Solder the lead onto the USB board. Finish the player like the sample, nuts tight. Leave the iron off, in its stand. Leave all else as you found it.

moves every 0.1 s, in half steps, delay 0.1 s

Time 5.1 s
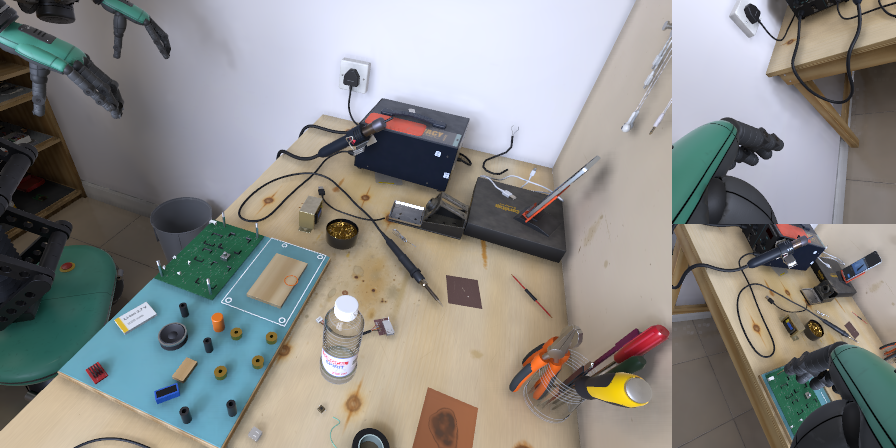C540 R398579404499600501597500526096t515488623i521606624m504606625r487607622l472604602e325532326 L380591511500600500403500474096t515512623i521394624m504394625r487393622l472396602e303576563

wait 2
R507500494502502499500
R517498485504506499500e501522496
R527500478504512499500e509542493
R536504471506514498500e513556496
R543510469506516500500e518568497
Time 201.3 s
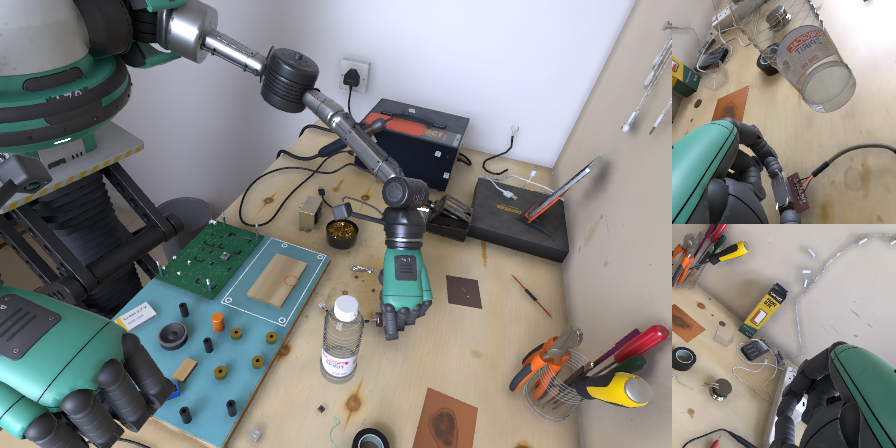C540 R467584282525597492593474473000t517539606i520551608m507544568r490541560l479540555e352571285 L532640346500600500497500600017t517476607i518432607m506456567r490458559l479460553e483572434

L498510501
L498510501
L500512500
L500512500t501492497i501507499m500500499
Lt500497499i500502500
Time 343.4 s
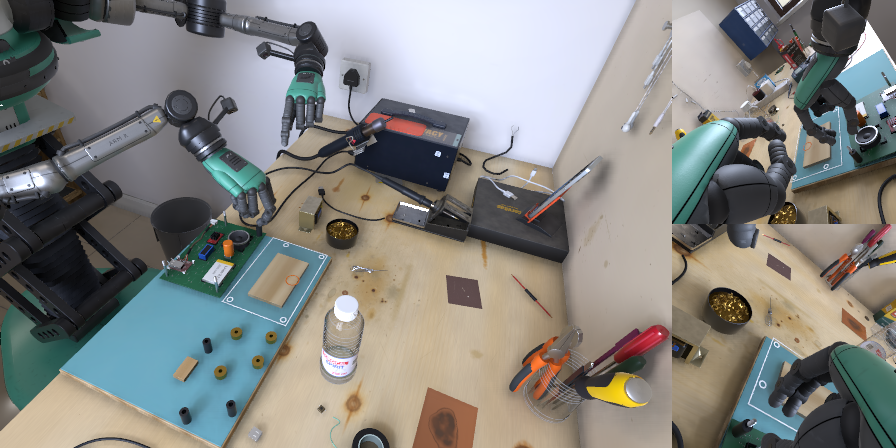C540 R470619389508600498591492459022t515528624i524565625m507565626r490540566l479539560e375592351 L486601429498594465505535594000t532422595i529390621m506459564r490463559l478463554e424566516

R484490388e465498435
R482498384498504501500e461496434
R484498384498504501500e460496438
R483500386500506500500e460496445
R483500386
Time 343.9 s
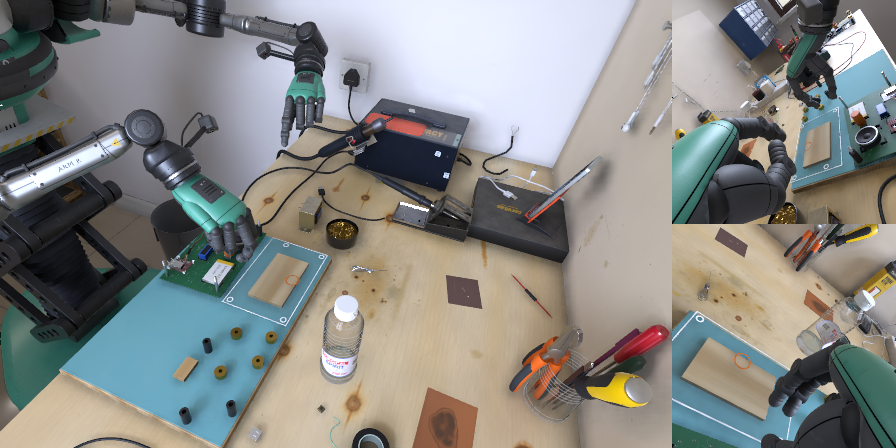C540 R466618360507600498589493455022t515528624i524565625m507565626r490540566l479539560e365591335 L486601428498594465505535594000t532422595i529390621m506459564r490463559l478463554e424566516

R483498386498504501500
R484502390498504501500
R485512400500506500500
R488524420500504500500
R493540452
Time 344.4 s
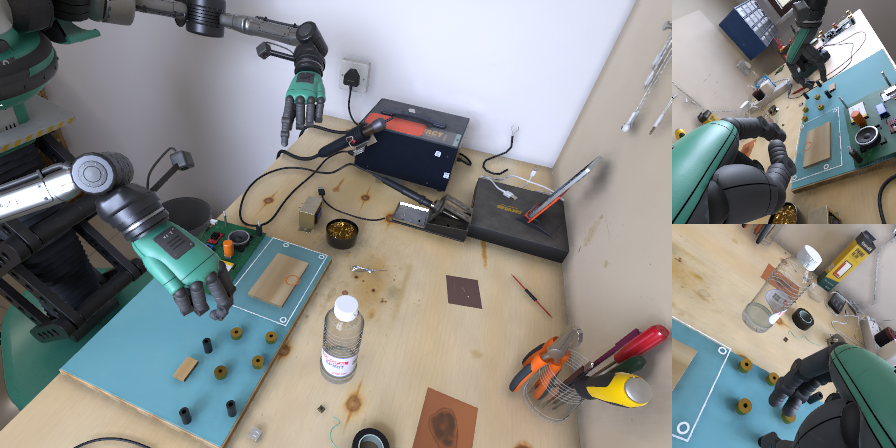C540 R462621334507600497587493452022t515528624i524565625m507565626r490540566l479539560e356590326 L486601428498594465505535594000t532422595i529390621m506459564r490463559l478463554e424566516

R499540480
R499526496
R500508500
hold
hold
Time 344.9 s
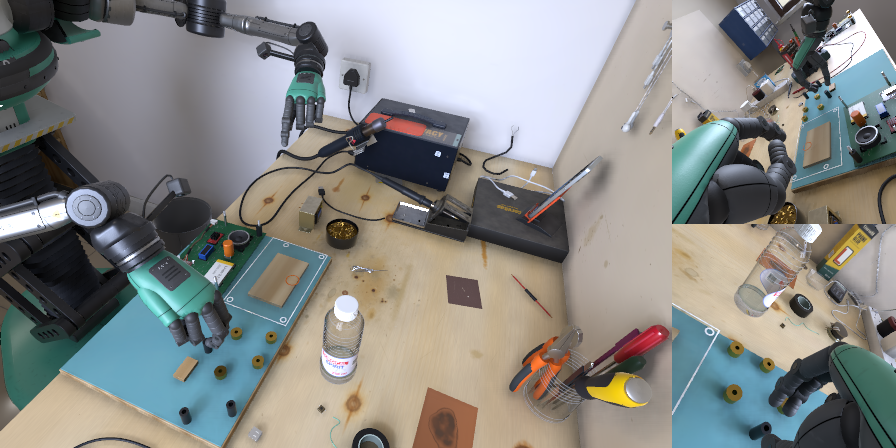C540 R462626331507600497587493452022t515528624i524565625m507565626r490540566l479539560e354591326 L486601428498594465505535594000t532422595i529390621m506459564r490463559l478463554e424566516

hold
hold
R501498502
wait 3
R498510501
R496522499
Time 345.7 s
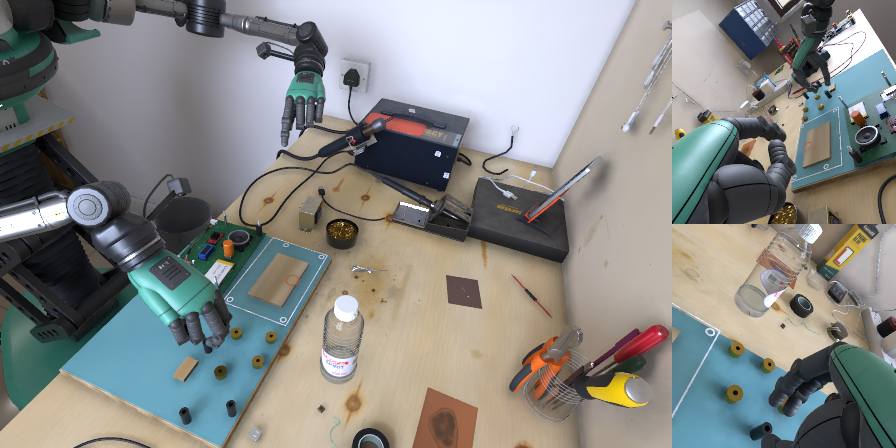C540 R462626331507600497587493452022t515528624i524565625m507565626r490540566l479539560e354591326 L486601428498594465505535594000t532422595i529390621m506459564r490463559l478463554e424566516

R496532499e496502499
R498528499e498502501
R499516498
hold
R500500500
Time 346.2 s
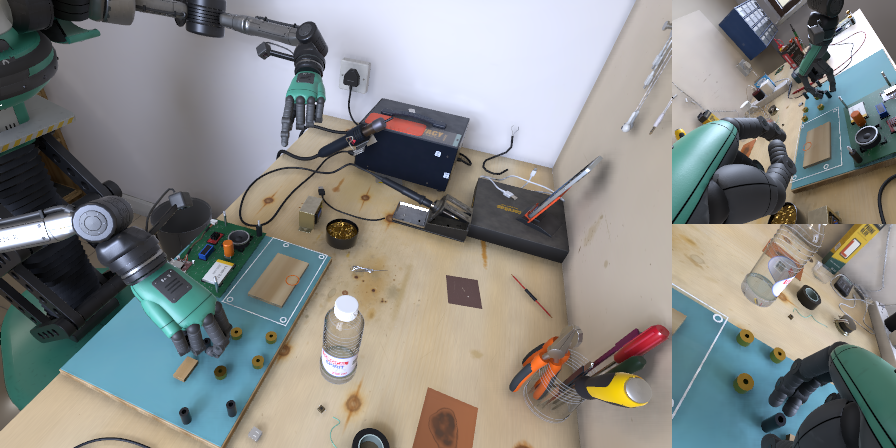C540 R462632331507600497587493452022t515528624i524565625m507565626r490540566l479539560e353592326 L486601428498594465505535594000t532422595i529390621m506459564r490463559l478463554e424565516

hold
Rt500502500i500497500m500497500
Rt500505500i500495500m500494500
Ri500495500
Rt500504500i500495500m500494500
Rt500503500i500495500m500494500
Rt500503501i500494500m500494500
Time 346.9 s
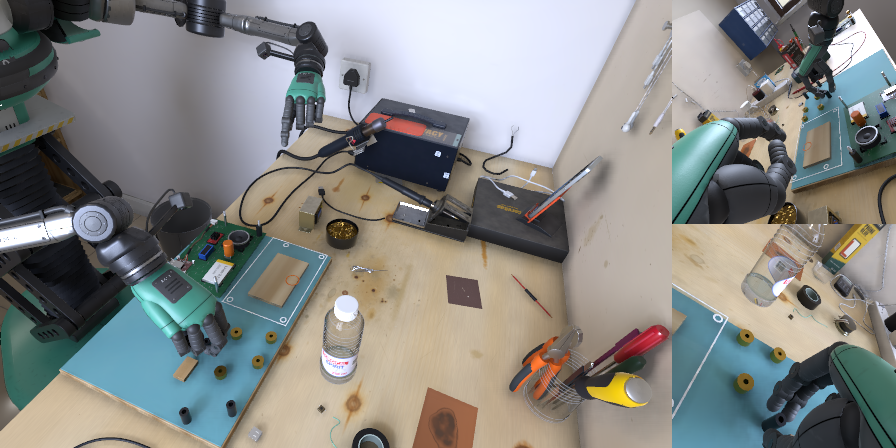C540 R462632331507600497587493452010t515533624i524559626m507558626r490540566l479539560e353593326 L486601428498594465505535594000t532422595i529390621m506459564r490463559l478463554e424565516

Rt500504500i500494499m500494499
Rt499500500i499494500m500499499
Rt500504498i499499499m500497498
Rt501509497i499498499m499496498r500500497l500500498
Rt501508498i499500499m499497499l501500497
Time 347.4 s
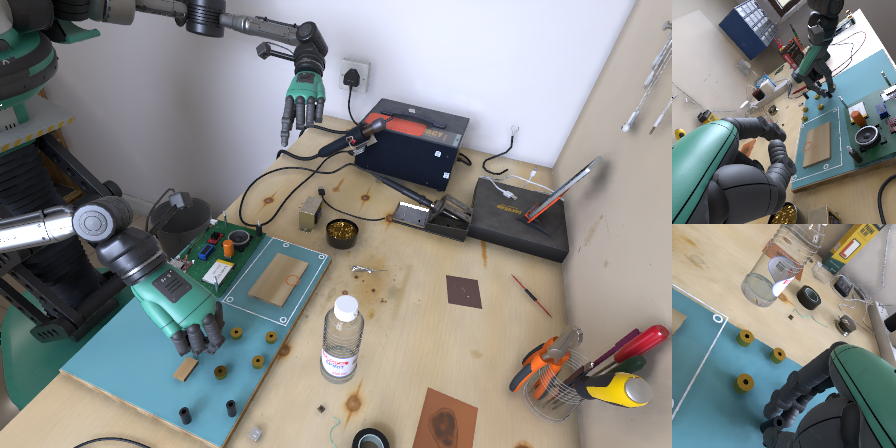C540 R462632331507600497587493452004t515534624i524553626m507554625r490540566l479539559e353593326 L486601428498594465505535594000t532422595i529390621m506459564r490463559l478463554e424565516

Rr500500497
Rt500505499i499498499r500500497l501501497
Ri500497499r500500497
hold
R500494500r500501498l500501498
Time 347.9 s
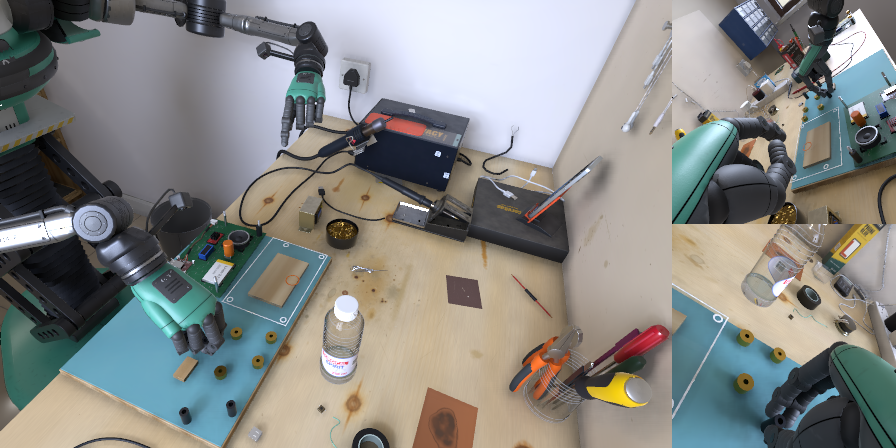C540 R462632331507600497587493452004t515536624i524555625m506554626r490540560l479540555e353593326 L486601428498594465505535594000t532422595i529390621m506459564r490463559l478463554e424565516

R500468500
R500440506
R496426530
R492432562501502502500
R490456592
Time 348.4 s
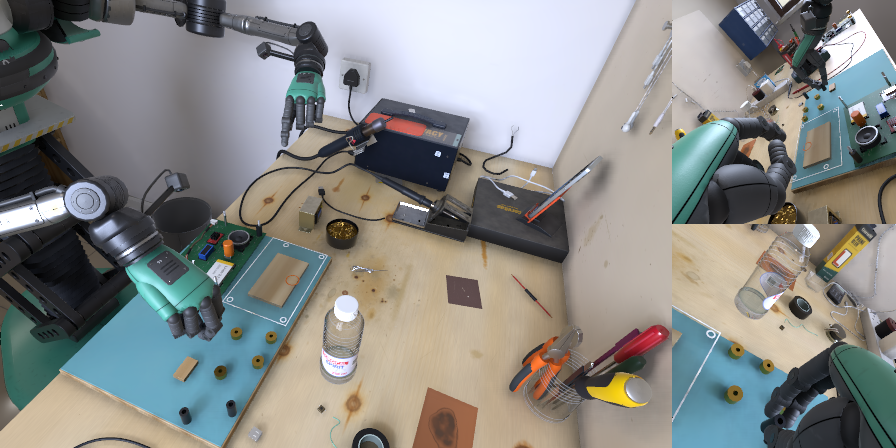C540 R461621335507600497587492452003t515536624i524554625m506554626r490541559l479541553e356590326 L486601428498594465505535594000t532422595i529390621m506459564r490463559l478463554e424565516

R489484609t500507498i499497499r499501499
R487500616m500496498l500501499e526514534
R487502616500502500500r500501498e529512538
R487500616i499496498l500501499
R487500618500502500500t500508497l500500499
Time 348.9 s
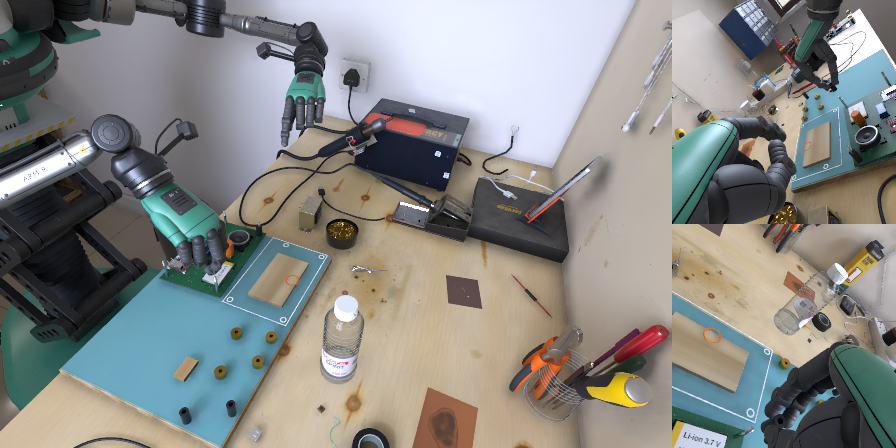C540 R458617362506600497586493450003t515536624i524554625m506554625r490542557l478542552e362594335 L486601428498594465505535594000t532422595i529390621m506459564r490463559l478463554e424565516

R487500618t499506498i499497499
R487500618501502502500t499505498i499498499
R487500616m500497499r499500501l500500501e536504563
R487504611t500506498e534500563
R491512586t500507498i500497499
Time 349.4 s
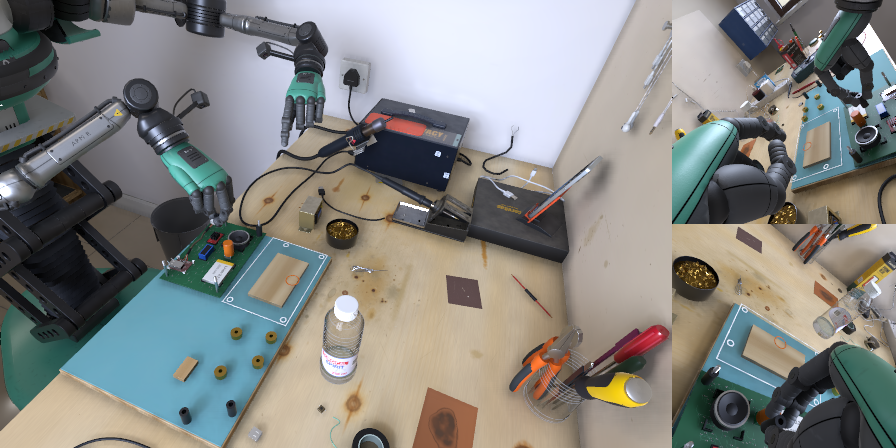C540 R454617392506600497586493449003t515536624i523554625m506554626r490542557l478542552e371596351 L486601428498594465505535594000t532422595i529390621m506459564r490463559l478463554e424565516

R493520558500500500500t500508498m500495498r500501499l501500499
R495518528t500507498m500496498
Rt500505499i499498500
Rr500500501l500499501
Ri499498499r500499501
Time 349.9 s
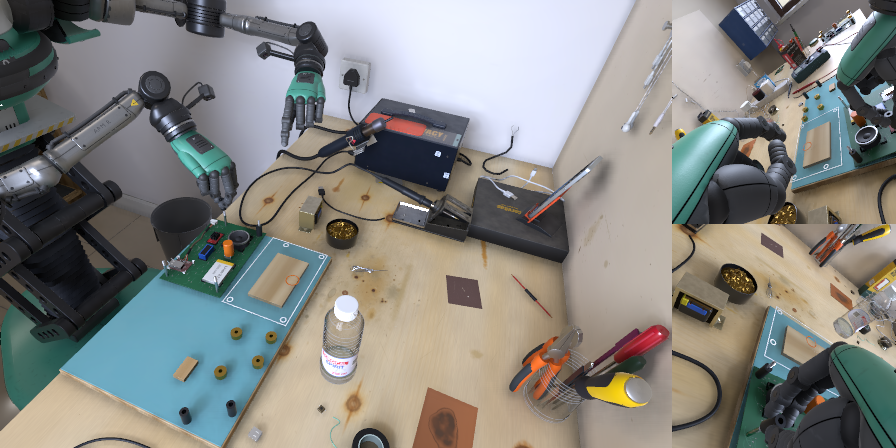C540 R453620403506600496586493449003t515536624i524554625m506554626r490543557l479542552e372597356 L486601428498594465505535594000t532422595i529390621m506459564r490463559l478463554e424565516

Rm500497499
hold
R501500498
R503498497498502501500
R503498497
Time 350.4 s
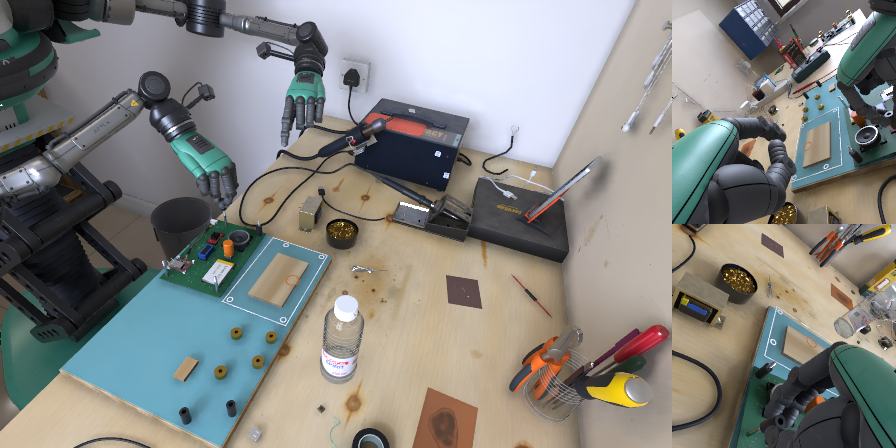C540 R453620403506600497586493449004t515536624i523554625m507554626r490542558l478541553e372597356 L486601428498594465505535594000t532422595i529390621m506459564r490463559l478463554e424565516

hold
R500500500
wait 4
R498502501
R498506501
R500510500
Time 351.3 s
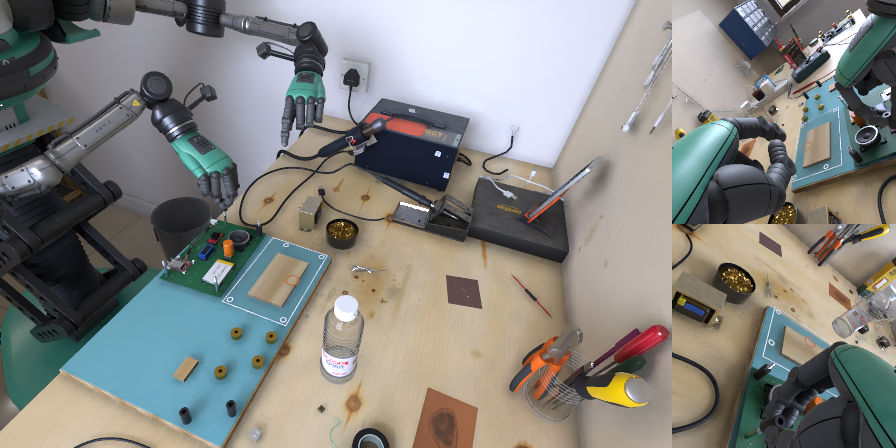C540 R453621402506600496585493448004t515536624i523554625m507554626r490542558l478541553e372597356 L486601428498594465505535594000t532422595i529390621m506459564r490463559l478463554e424565516

R499512498
R500500500t501506498m499496498
R500492500
hold
hold
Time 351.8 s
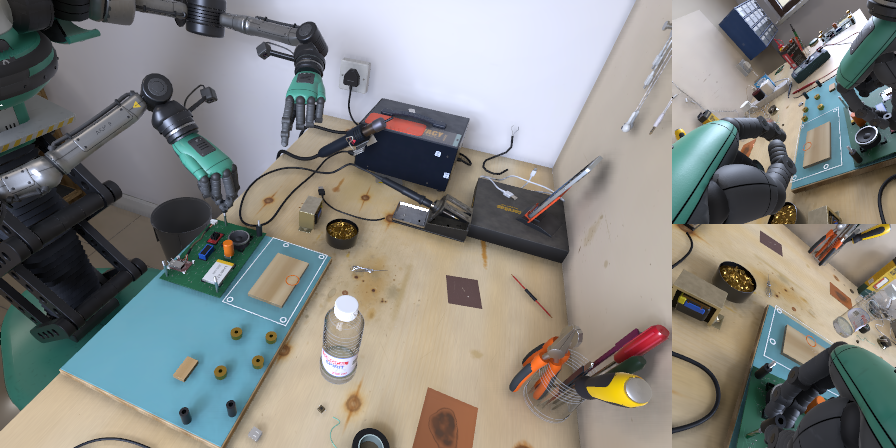C540 R453621402505600496585493448003t515536624i523554625m506554626r490542558l478541553e372597356 L486601428498594465505535594000t532422595i529390621m506459564r490463559l478463554e424565516

hold
hold
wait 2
R498502501t500505499
R498506501
R500510500
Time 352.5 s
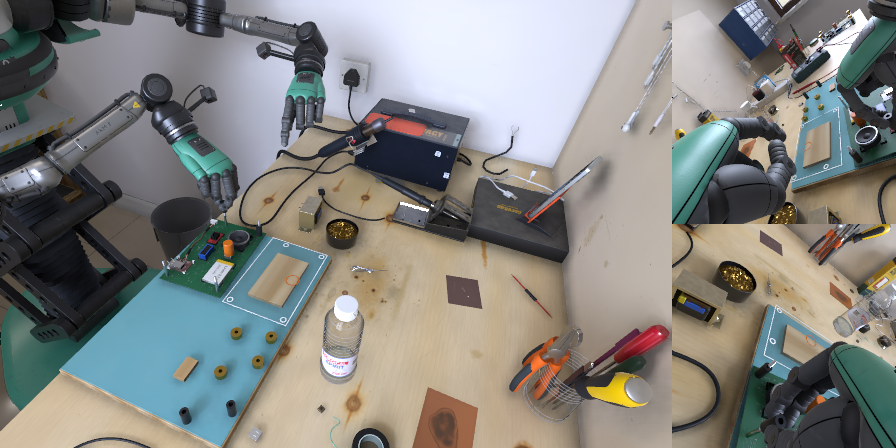C540 R453622402505600496585493448003t515536624i523554625m506554626r490542558l478541553e372597356 L486601428498594465505535594000t532422595i529390621m506459564r490463559l478463554e424565516

R500510500
R500510500
R500510500
R499512498
R499512498
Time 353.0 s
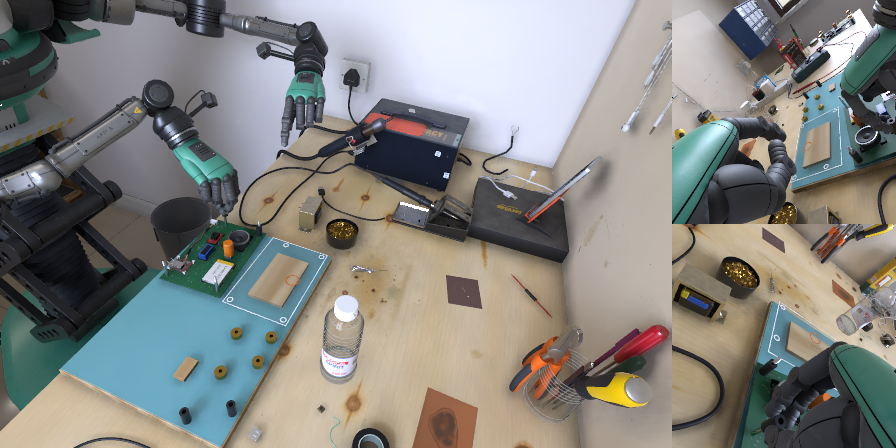C540 R453624402506600496585493448003t515536624i523554625m506554625r490542558l478541553e371598356 L486601428498594465505535594000t532422595i529390621m506459564r490463559l478463554e424565516

R500500500t499507498
Rt499506498i500498500
R500492500
hold
hold
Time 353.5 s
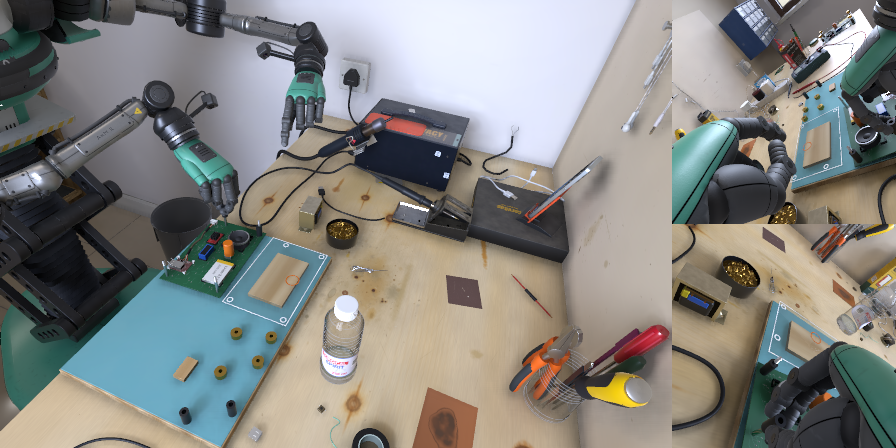C540 R453624402505600496585493448003t515536624i524555626m506554625r490542558l478541553e371598356 L486601428498594465505535594000t532422595i529390621m506459564r490463559l478463554e424565516

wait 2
R498506501
R498514501
R500520500
R500520500
R500520500
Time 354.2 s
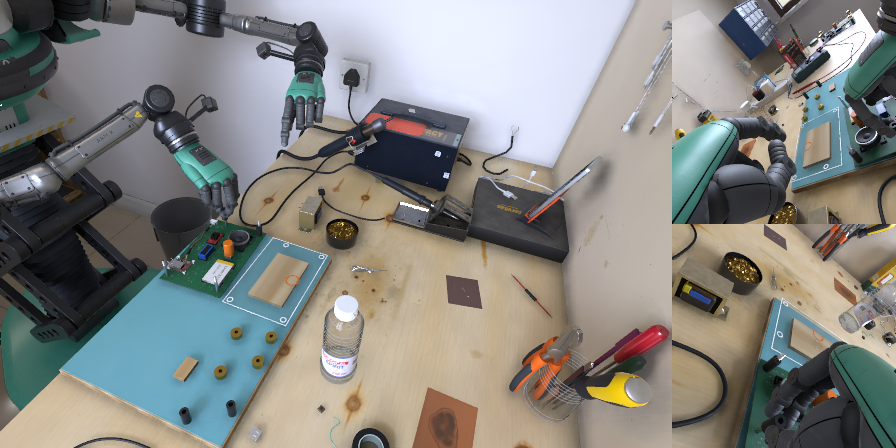C540 R453627402505600496585493448003t515536624i524554626m506554625r490542558l478541553e370599357 L486601428498594465505535594000t532422595i529390621m506459564r490463559l478463554e424565516

R499518498
R499512498
R498504501
hold
hold
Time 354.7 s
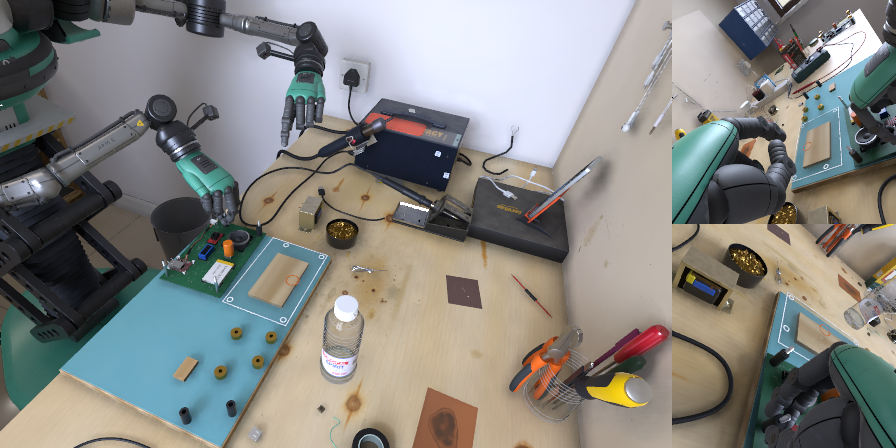C540 R453630402505600496585493448003t515536624i524554626m506554625r490542558l478541553e370600357 L486601428498594465505535594000t532422595i529390621m506459564r490463559l478463554e424565516

Rt500504499m500498499
Rt500501500i500499500m500499500
Rt500499500i500501500m500501500
Rt500499500i500502500m500501500
Rt500498500i500502500m500502500
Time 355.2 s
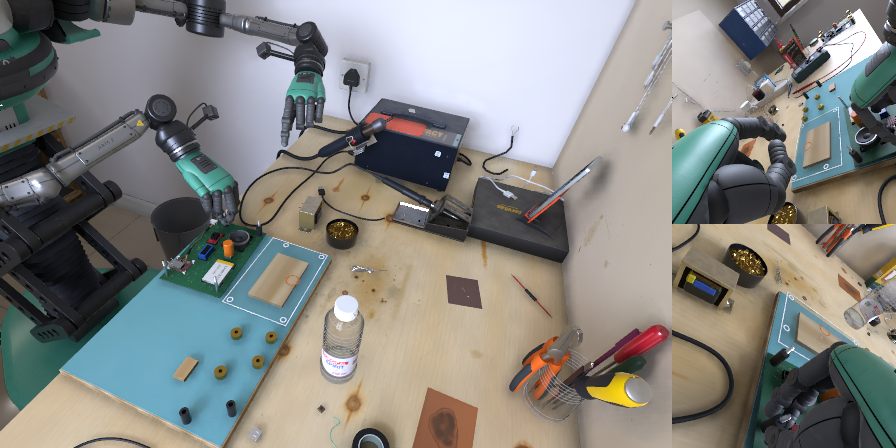C540 R453630402505600496585493448005t515535624i524555626m506555626r490542558l478541553e370600357 L486601428498594465505535594000t532422595i529390621m506459564r490463559l478463554e424565516

Rt500497500i500503500m500502500
Rt500494500i500507500m500507500r500500501l500500501
Rt500496500r500498503l501498503
Rt500499500r500497504
Rr500498504l501498503
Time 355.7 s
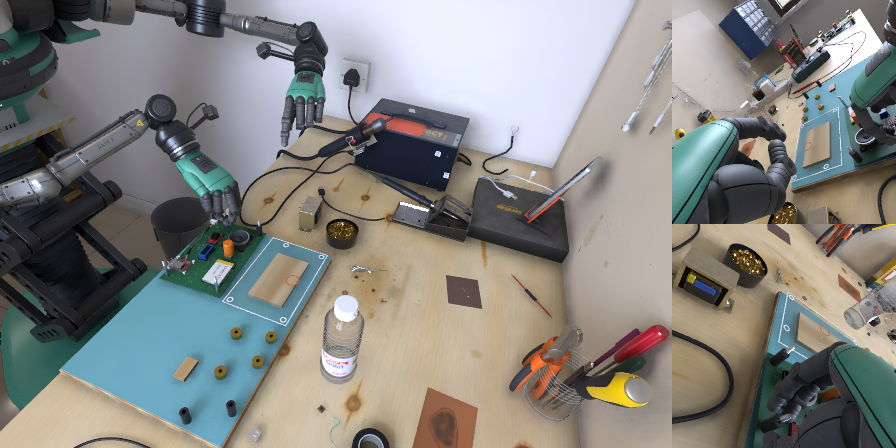C540 R453630402505600496585493448018t514530624i524562626m506562626r490541560l478539555e370600357 L486601428498594465505535594000t532422595i529390621m506459564r490463559l478463554e424565516

Rr500500502l500500502
Rm501501499r500500502l500500502
Rr500500502
Rr500500502l501500502
hold
R500494500r500501501
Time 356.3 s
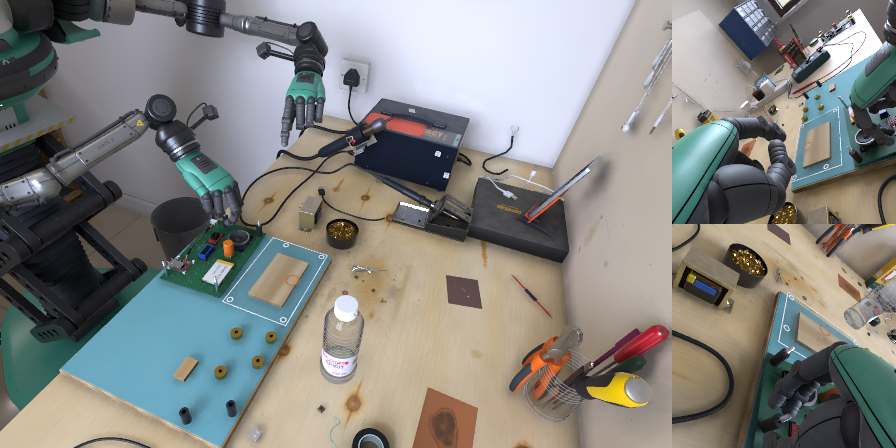C540 R453630402505600496585493448018t515531624i524563626m507563625r490539565l479538559e370600357 L486601428498594465505535594000t532422595i529390621m506459564r490463559l478463554e424565516

R500472500r500501501l500501501
R501446496t500497500i500502500m500502500
R504438468
R505448434i500502500
R507472405501502502500e485486440
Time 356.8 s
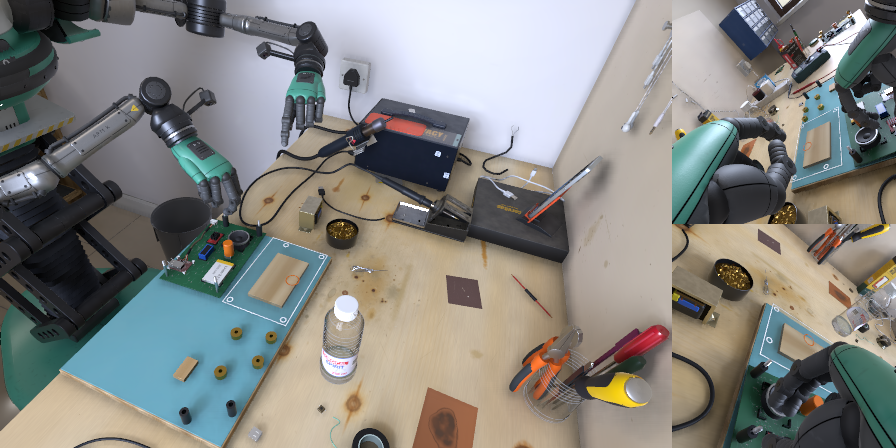C540 R454620396506600496585493448022t514528624i524565626m507565625r490540566l479539560e371597353 L486601429498594465505535594000t532422595i529390621m506459564r490463559l478463554e424565516

R508488394
R509496390500504500500
R507498390
R506500388
R506500388500502500500
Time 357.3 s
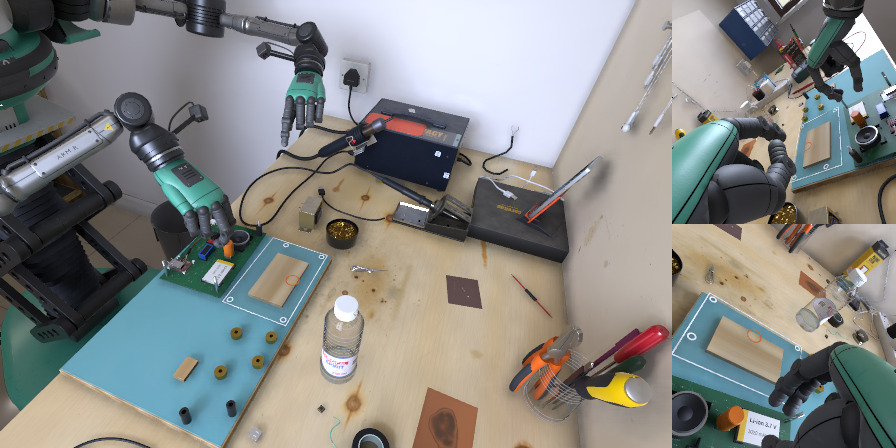C540 R456618368505600496584494447023t514528624i524566626m507565625r490540566l479539560e364595338 L486601428498594465505535594000t532422595i529390621m506459564r490463559l478463554e424565516

R509498390502504499500e470484452
R509498390e473482456
R509496390499504498500e474482459
R507500390e476484465
R506498388
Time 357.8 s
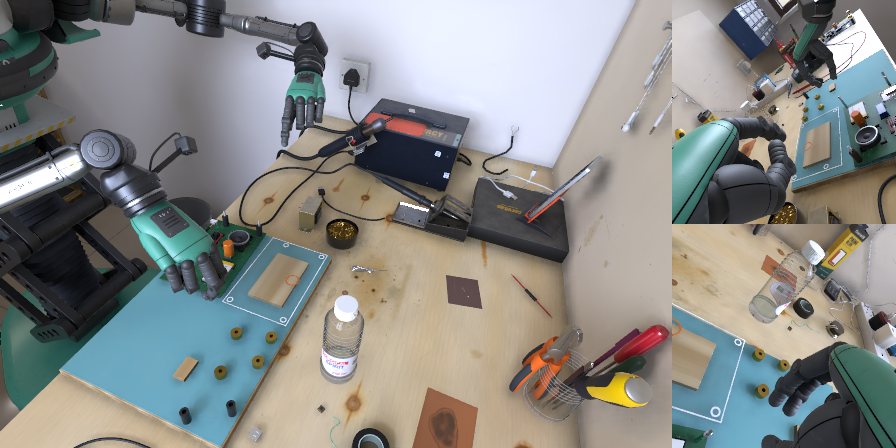C540 R459618340505600496583493444023t514528624i524566626m507565625r490540566l479539560e357591327 L486601428498594465505535594000t532422595i529390621m506459564r490463559l478463554e424566516

R506498388500502500500
R509498390500504500500
R509500392499504498500
R508508400
R504520416499502498500
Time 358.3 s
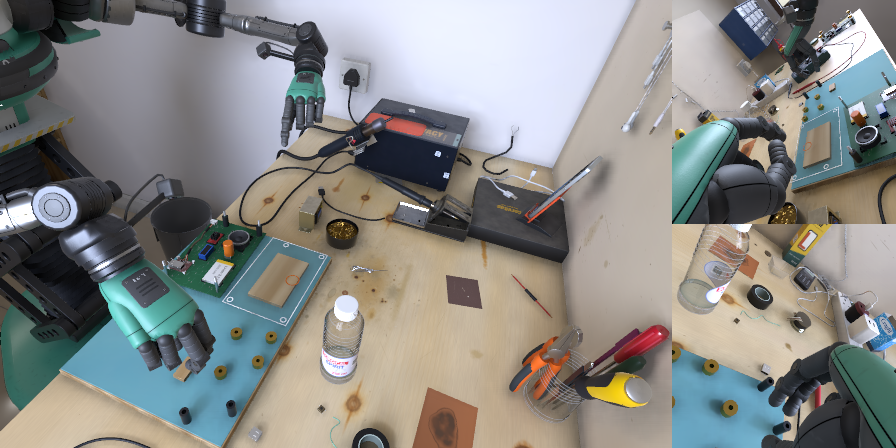C540 R462619313505600496582494443023t514528624i524566626m507565625r490540566l479539560e354587322 L486601428498594465505535594000t532422595i529390621m506459564r490463559l478463554e424565516

R502534446
R501540475
R500530494
hold
hold
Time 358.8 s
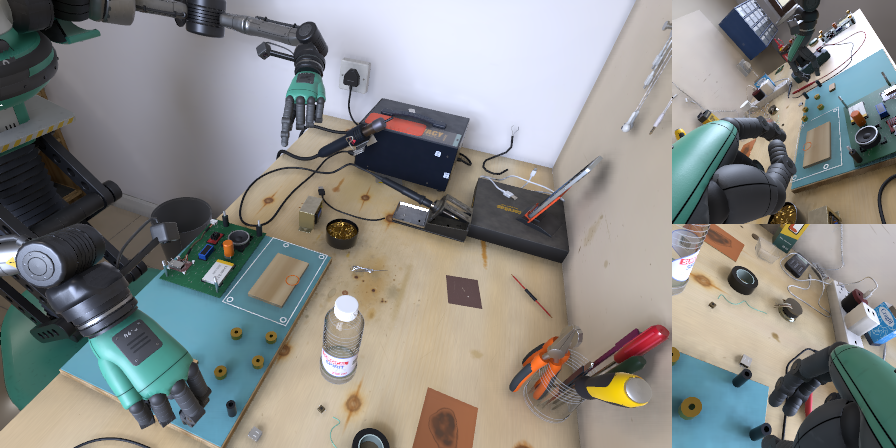C540 R462626305506600496581493442023t514528624i524566626m507565625r490540566l479539560e354587322 L486601428498594465505535594000t532422595i529390621m506459564r490463559l478463554e424565516

hold
R498512501
R498524499
R498530499
R498524499
R498516501
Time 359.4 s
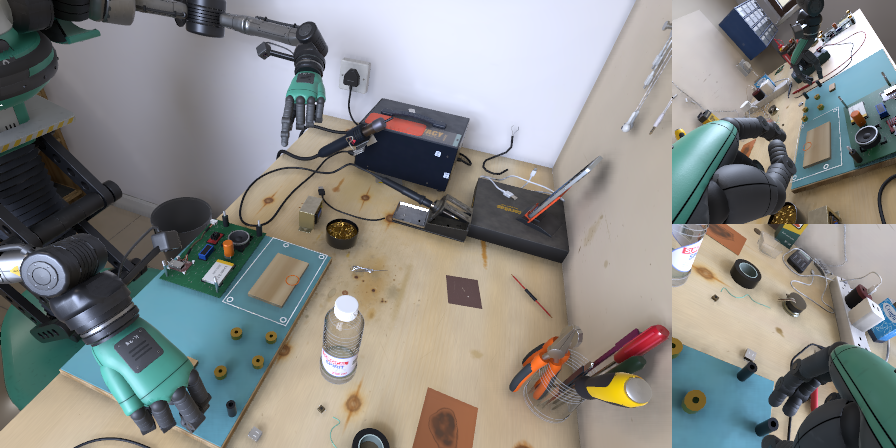C540 R462631305506600496581493442023t514528624i524566626m507565625r490540566l479539560e353589323 L486601428498594465505535594000t532422595i529390621m506459564r490463559l478463554e424565516

hold
hold
hold
Rt501506500i500494500m500496500
hold
Rt500506500i500493500m500495500
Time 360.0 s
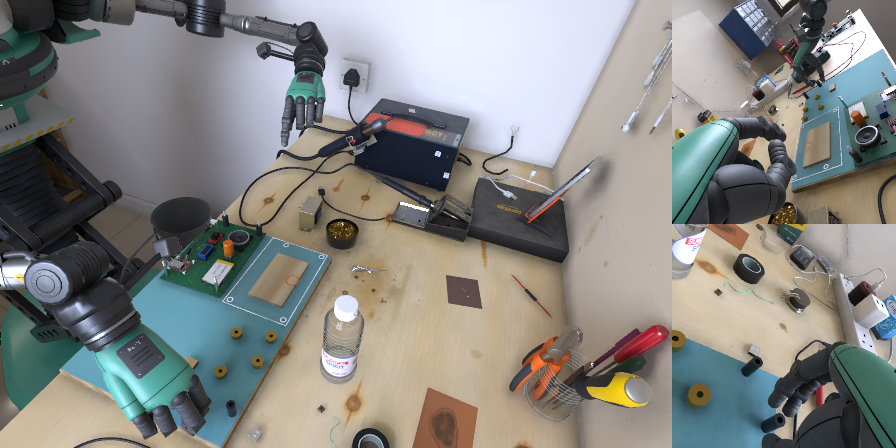C540 R461632305506600496581493442015t515532624i524561626m507563625r490540566l479539560e353589323 L486601428498594465505535594000t532422595i529390621m506459564r490463559l478463554e424565516

Rt500505500i500493499m500495500
Rt500504500i500493500m500495500
Rt500505500i500494500m500495500
Rt500500499i499495500m500495500
R500500500t500504499i499498499m499499499l500500499
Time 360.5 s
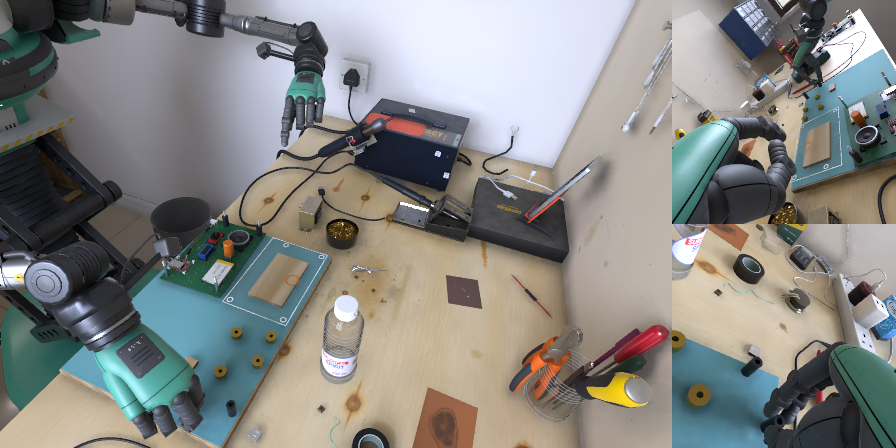C540 R462632305506600496581493442004t515536625i525553626m507557626r490540566l479539560e353589323 L486601428498594465505535594000t532422595i529390621m506459564r490463559l478463554e424565516

Rt501509497i498497498m499498498r500500498l500500498
Rt501511497i499498498r500500497l501500497
Rt501509498i499497499m500497499r500500497
Rt501506499r500500497l501500497
Rt501505499r500500497
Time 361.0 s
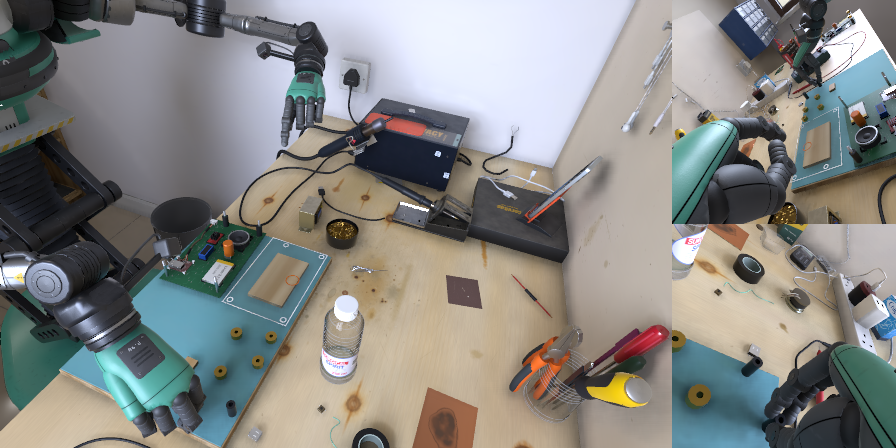C540 R462632305506600496581493442003t515538624i524554626m506557625r490540562l479539556e353589323 L486601428498594465505535594000t532422595i529390621m506459564r490463559l478463554e424565516

Rr500500497l500500498
Rt501506498r500501498l500501498
R500484500e500490494
R500460500e503482489
R495436512500502500500r499501499
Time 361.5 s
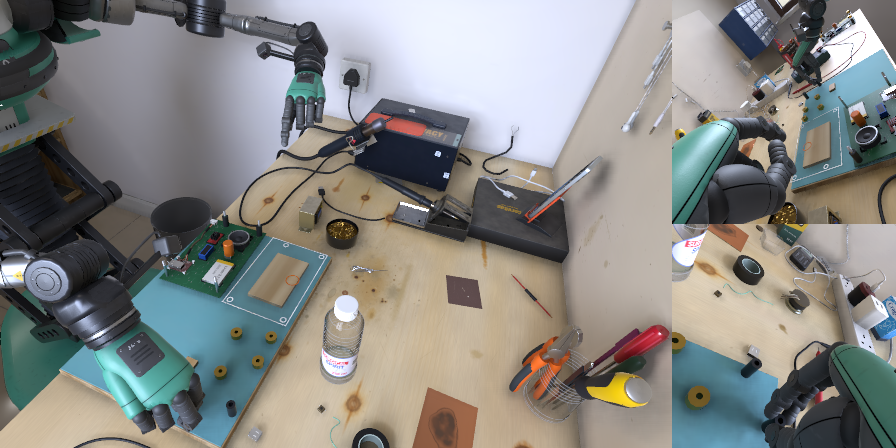C540 R462630305506600496581493442003t515537625i524554626m506557625r490541560l479540554e353589323 L486601428498594465505535594000t532422595i529390621m506459564r490463559l478463554e424565516

R485426535
R475438561
R465466582t500507498i499496498m500496498
R460492596i499495498r500501499l500501499
R457502601t501508497r500501498l500501498
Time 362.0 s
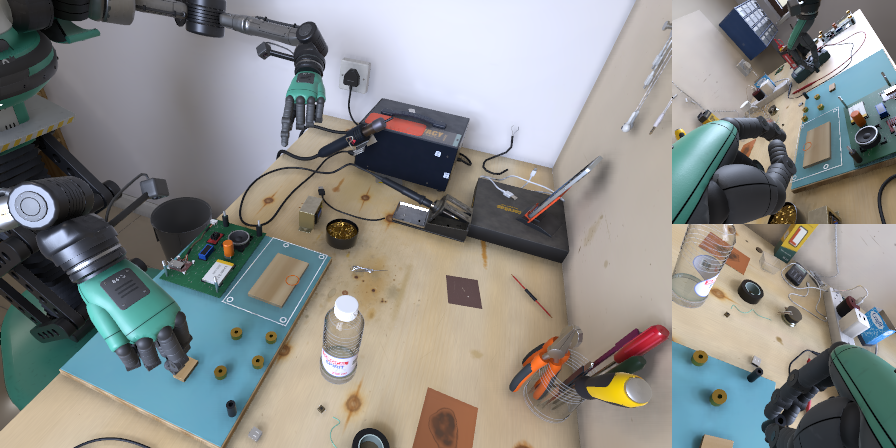C540 R455617321506600496581493441003t514537624i524553625m506557625r490542559l479541553e349589321 L486601428498594465505535594000t532422595i529390621m506459564r490463559l478463554e424565516

R458502603m500496498r500501498
R458502603r500501498e493518510
R458502603
R458502603
R458502603
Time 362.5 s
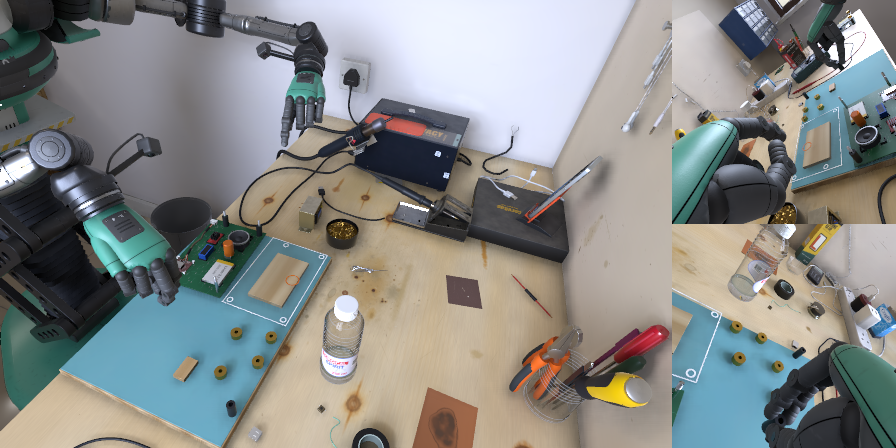C540 R444617346506600496581493441002t515537624i524553625m506557625r490543556l478541552e347594324 L486601428498594465505535594000t532422595i529390621m506459564r490463559l478463554e424565516

R457502601
R463506589
R473512568
R484514540
R493510519
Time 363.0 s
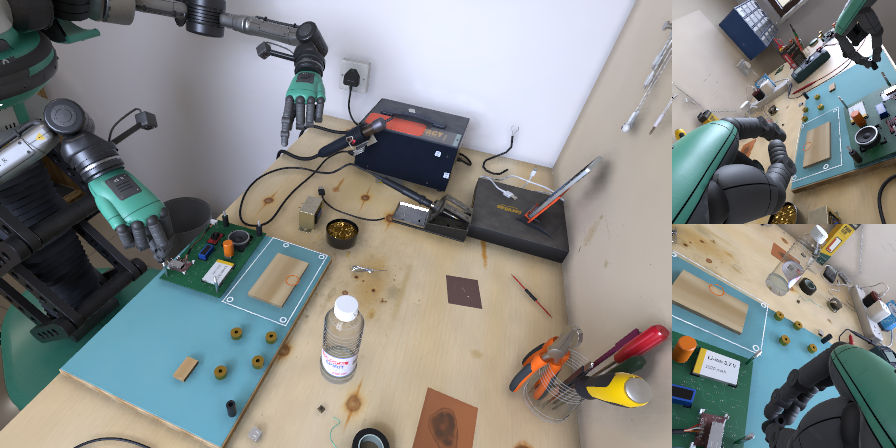C540 R436619365506600496581493441002t515537624i524553625m506557625r490543556l478541551e349599330 L486601428498594465505535594000t532422595i529390621m506459564r490463559l478463554e424565516

hold
hold
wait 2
R500502500
R502506499
hold
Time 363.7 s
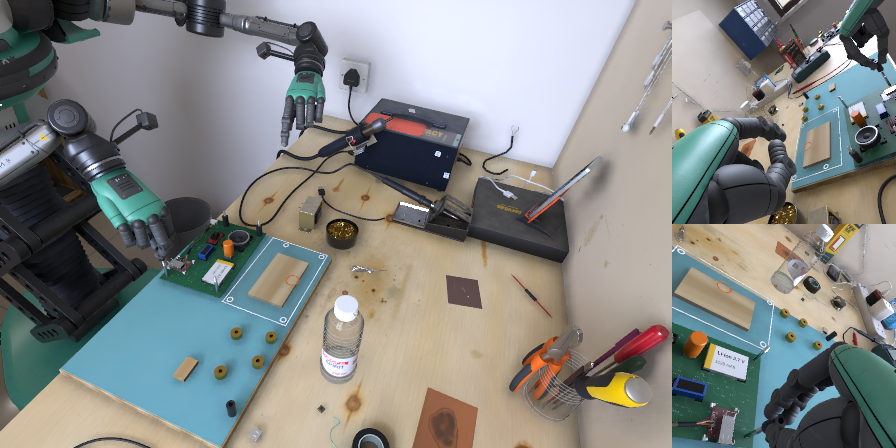C540 R435620366506600496581493441002t515537624i524553625m506557625r490543556l478541551e349600331 L486601428498594465505535594000t532422595i529390621m506459564r490463559l478463554e424565516

hold
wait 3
R499500502
R499504502
R499508502e501496496
R500510500
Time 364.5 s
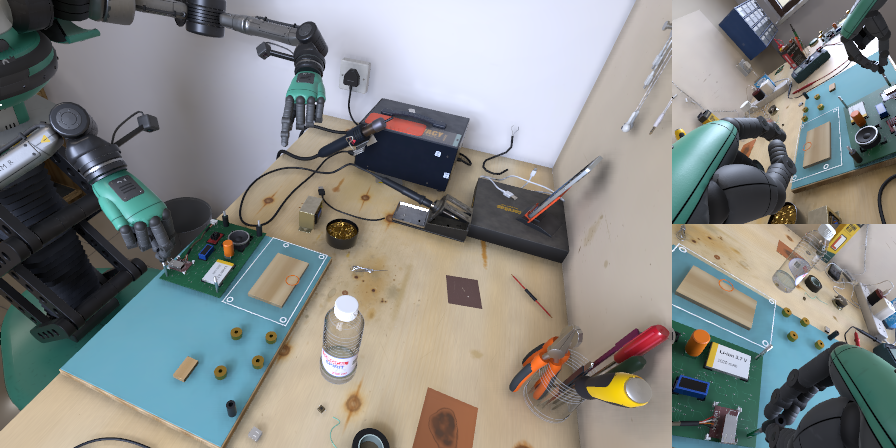C540 R435621366506600496581493441002t515537624i524553625m506557625r490543556l478541551e349600331 L486601428498594465505535594000t532422595i529390621m506459564r490463559l478463554e424565516

R499510498
R500510500
R500510500
R500510500
R500510500
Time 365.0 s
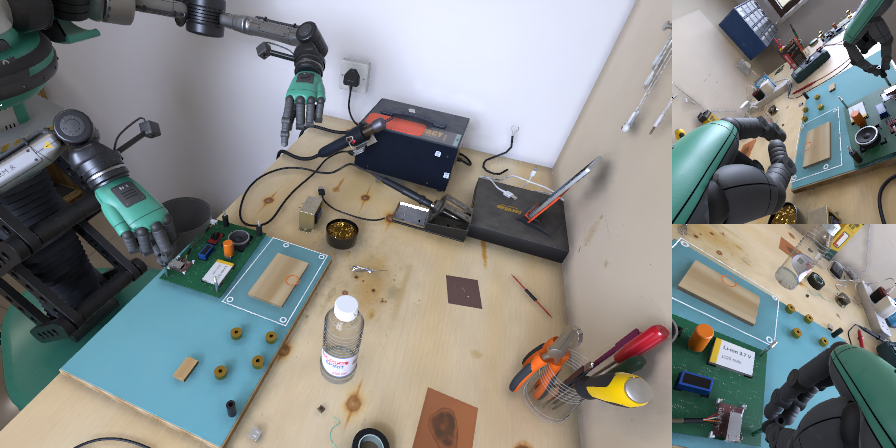C540 R436624366506600496581493441002t515537624i524553625m506557625r490543556l478541551e348600330 L486601428498594465505535594000t532422595i529390621m506459564r490463559l478463554e424565516

R500510500
R500510500
R498510501
R498510501
R500510500
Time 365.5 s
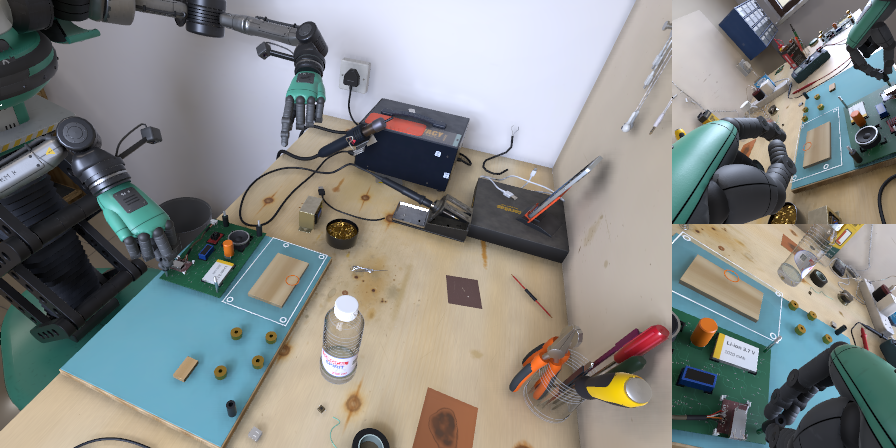C540 R435627366506600496581493441002t515537624i524553625m506557625r490543556l478541551e347601331 L486601428498594465505535594000t532422595i529390621m506459564r490463559l478463554e424565516

R500510500
R500510500
R500510500
R500510500
R500510500
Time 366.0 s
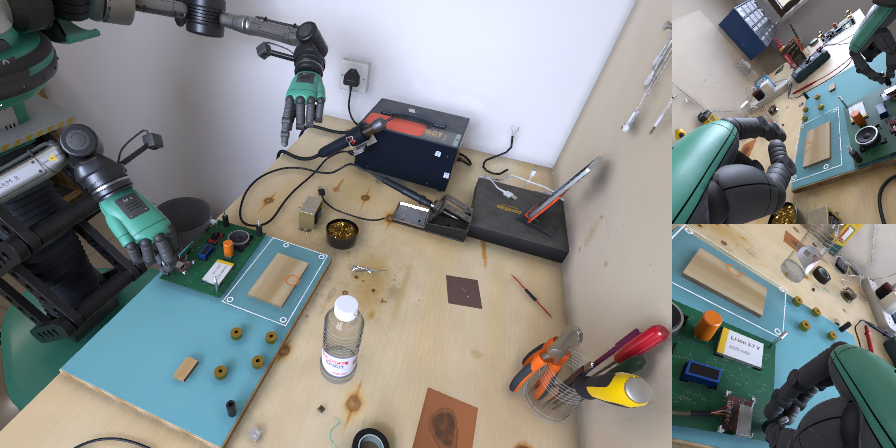C540 R436629366506600496581493441002t515537624i524553625m506557625r490543556l478541551e346601331 L486601428498594465505535594000t532422595i529390621m506459564r490463559l478463554e424565516

hold
hold
hold
Rt500504499i500498499m500498499
Rt500501500i500499500m500499500
Rt500499500i500501500m500501500
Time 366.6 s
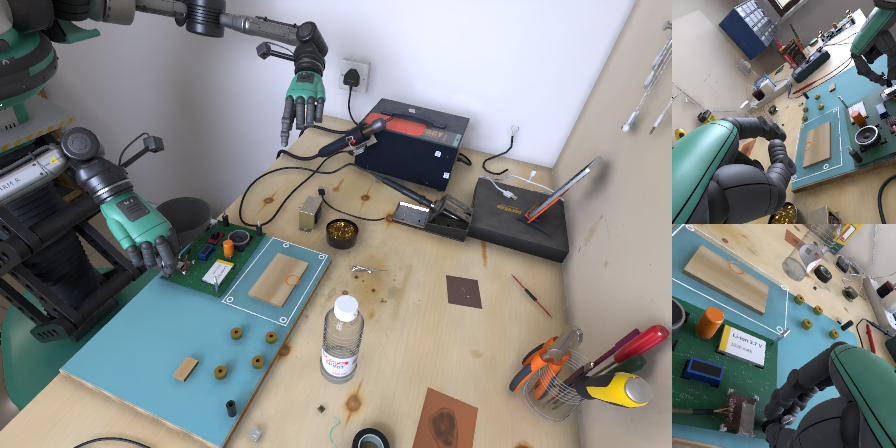C540 R436630366506600496581493441003t515537624i524553625m506557625r490543556l478541551e346602331 L486601428498594465505535594000t532422595i529390621m506459564r490463559l478463554e424565516

Rt500499500i500502500m500502500
Rt500498500i500503500m500503500
Rt500497500i500503500m500503500
Rt501495500i499508500m500505500r500498503l500499502
Rm500503500r500498504l501497503
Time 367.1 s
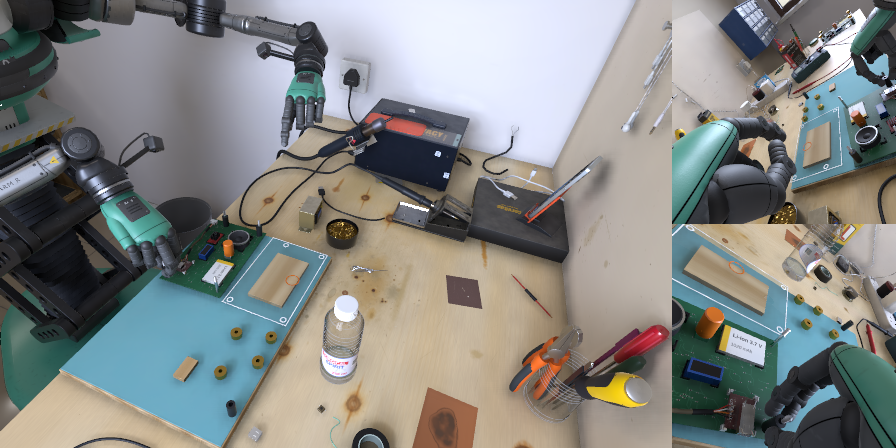C540 R436630366506600496581493441009t514534624i524556626m506560625r490543556l478541551e346602331 L486601428498594465505535594000t532422595i529390621m506459564r490463559l478463554e424565516

Rr500498507l501498505
Rt500499500i500502500
Rr500500504l500500503
Rr500500502
Rr500500502l500500502
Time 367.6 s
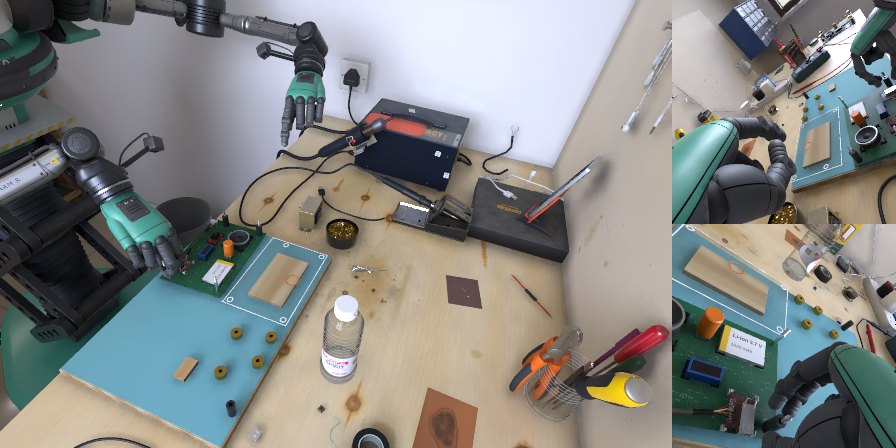C540 R436630366506600496581493441018t515530624i523563625m506563625r490540565l478539558e346602331 L486601428498594465505535594000t532422595i529390621m506459564r490463559l478463554e424565516

hold
hold
R498474501
R501448496t500497500i500503500m500503500
R516436477500498500500
R534448451t500498500i500502500m500502500
